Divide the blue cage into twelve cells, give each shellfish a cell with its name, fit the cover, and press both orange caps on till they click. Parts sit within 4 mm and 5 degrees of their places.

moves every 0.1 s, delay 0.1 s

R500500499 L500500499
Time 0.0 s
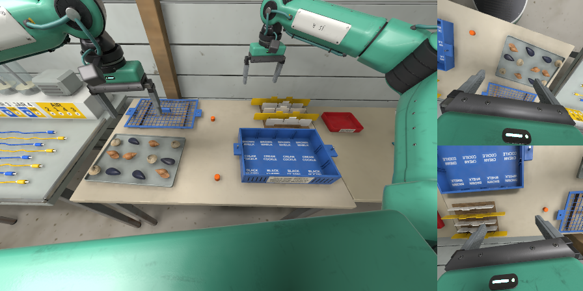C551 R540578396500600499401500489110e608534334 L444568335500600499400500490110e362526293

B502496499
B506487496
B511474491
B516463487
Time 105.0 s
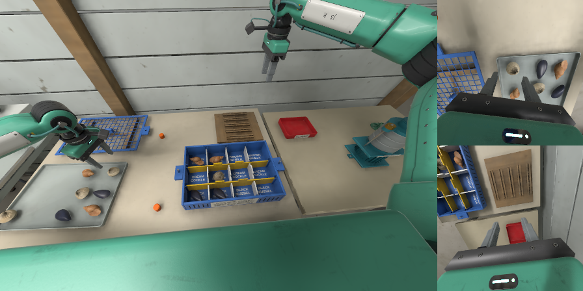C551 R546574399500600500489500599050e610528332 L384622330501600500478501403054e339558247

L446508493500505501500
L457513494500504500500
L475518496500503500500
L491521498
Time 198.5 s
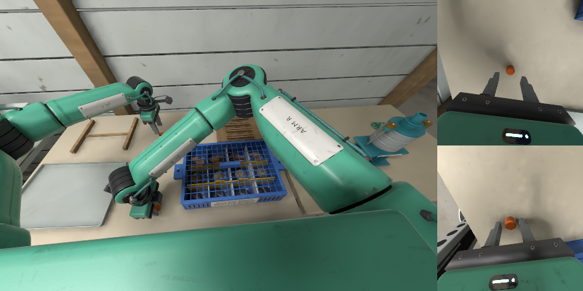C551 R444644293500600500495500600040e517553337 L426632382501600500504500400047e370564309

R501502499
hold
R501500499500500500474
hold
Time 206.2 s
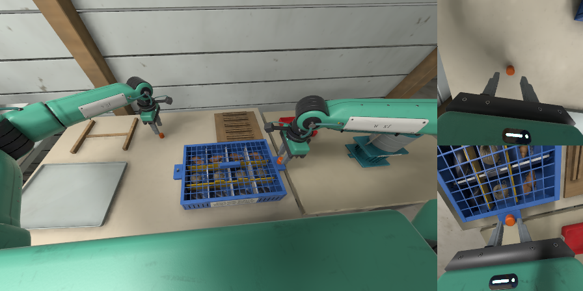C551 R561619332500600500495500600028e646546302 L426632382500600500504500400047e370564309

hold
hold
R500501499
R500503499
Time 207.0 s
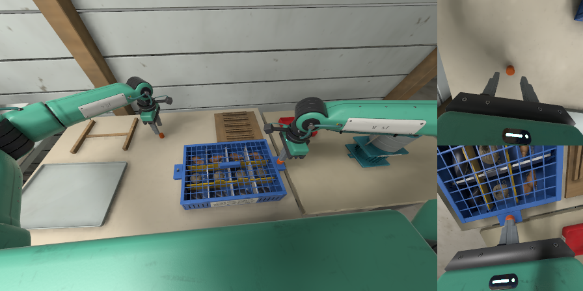C551 R561620332500600500495500600000e646546302 L426632382500600500504500400047e370564309

R500504499
R500507499
R500510499
R500513499
R500516499
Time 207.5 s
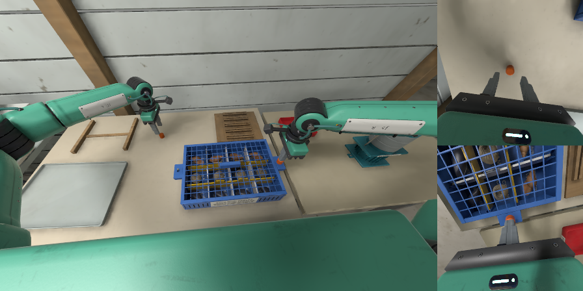C551 R561620333500600500495500600000e646547303 L426632383501600500504500400047e370565309

R500517499
R500518499
R500517499
R500513499
R500508499
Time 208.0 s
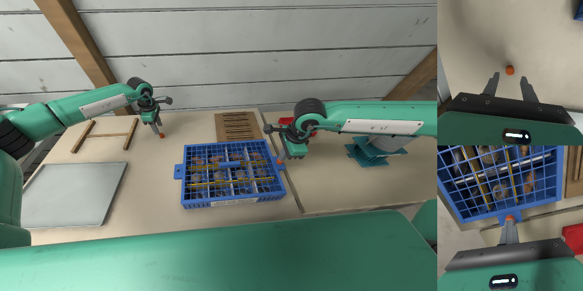C551 R561620333500600500495500600000e646547303 L426632383501600500504500400047e370565310

R500505499
R500502499
hold
hold
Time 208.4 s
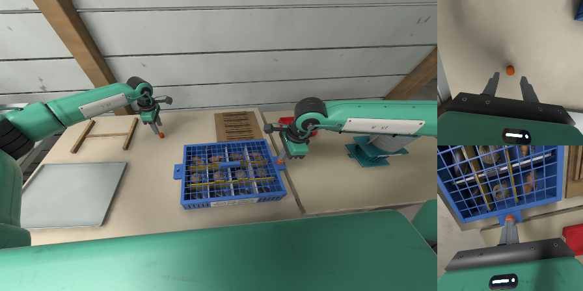C551 R561620332500600499495501600000e646547302 L426632382500600500504500400047e370564309

R500493499 L500508498500500501492
R500483502 L500517498
R498475515e495485504 L500524498
R496472531500500500540e488483513 L500525499
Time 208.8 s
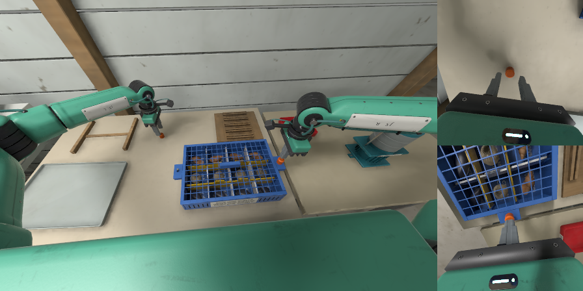C551 R560613335500600500495500600000e646543302 L426637382500600500504500400039e370567309

R494475547500500499540e484487521 L500520499
R493480557500500500540e479489526 L500511500
R493483561500500500525e476490528 L500505500
R493484559e473489528
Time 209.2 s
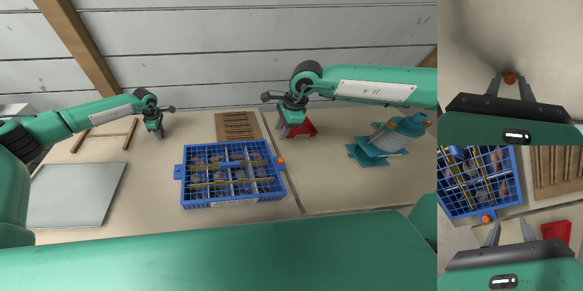C551 R557604359500600499496501600050e637538313 L426643382500600500504500400039e371569309

R494487548
R495491536
R498495522
R499498511 L500500499500500500474
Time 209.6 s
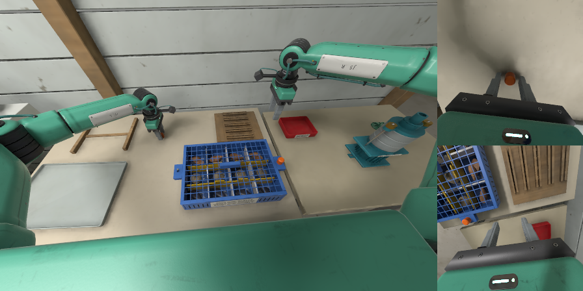C551 R555599376500600499495501600050e629536320 L426643382500600500504500400039e371569309

hold
R500500500
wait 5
L499501499
hold
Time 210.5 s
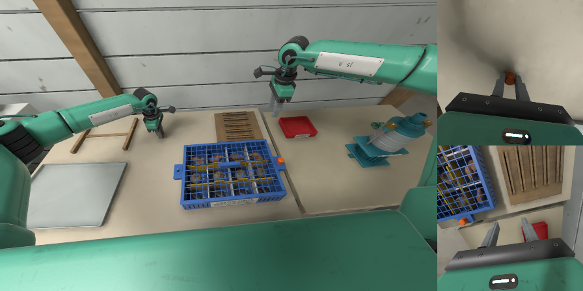C551 R555599377500600500495500600050e628536321 L426643382500600500504500400022e371569309

hold
hold
L500493499
L500483499
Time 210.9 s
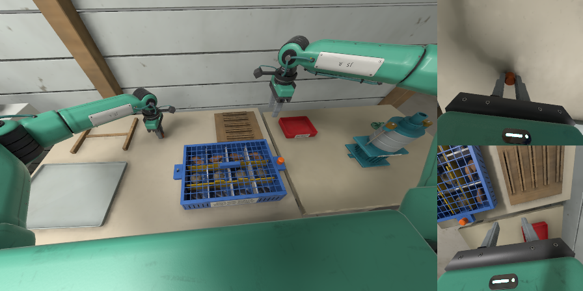C551 R555599377500600500495500600050e628536321 L426642382500600499504499400022e371569309

L500467499
L500455498
L501452498
L502456496
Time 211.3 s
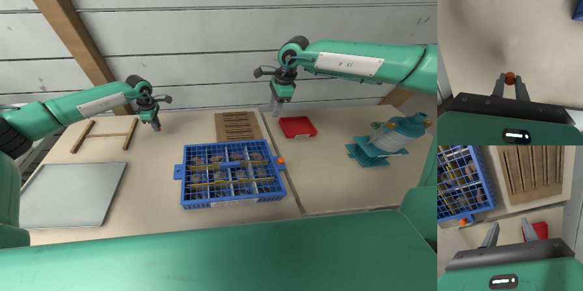C551 R555599377500600500495500600050e628536321 L426625382500600500504500400022e369562308

L508467485
L516478473
L524488459e492493493
L529494450500500500500e492495492
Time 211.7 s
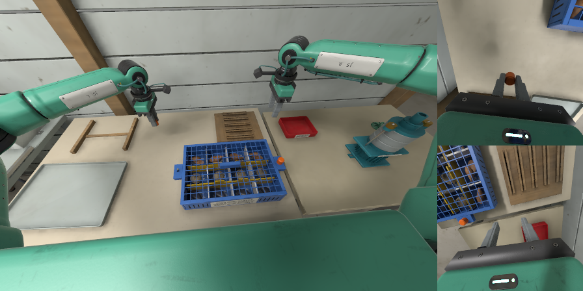C551 R555599377500600500495500600050e628536321 L434613368499600500504500400022e366557306

L531498447e493498493
L532499446e497500497
L532500446e500498500
L531500446
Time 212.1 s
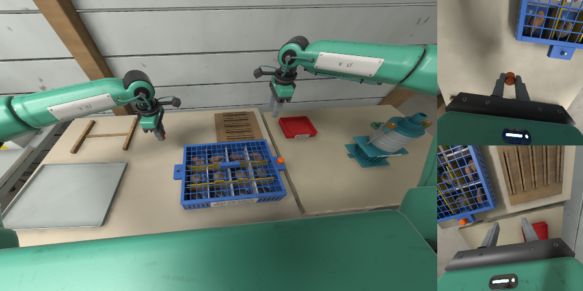C551 R555599377500600500495500600050e628536321 L448612345499600500504500400022e365555304

L531500447
L530499450
L524500460
L517501471
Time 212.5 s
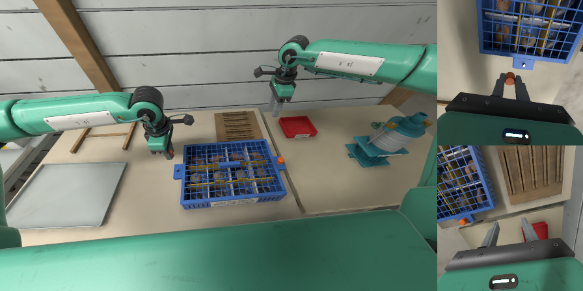C551 R555599377500600500495500600050e628536321 L459611327499600500504500400022e368555308

L510501482
L505500490
L502500495
L501501498
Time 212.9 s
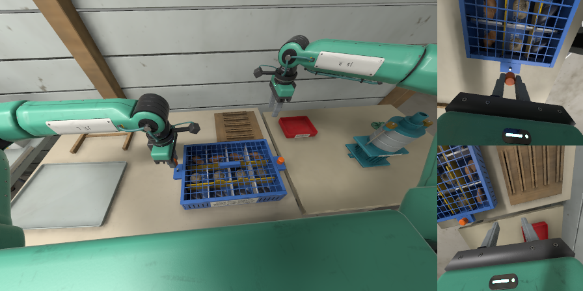C551 R555599377500600500495500600050e628536321 L462611322500600500504500400022e370556309

hold
hold
L500507500
L501513500501500500500
L501516500
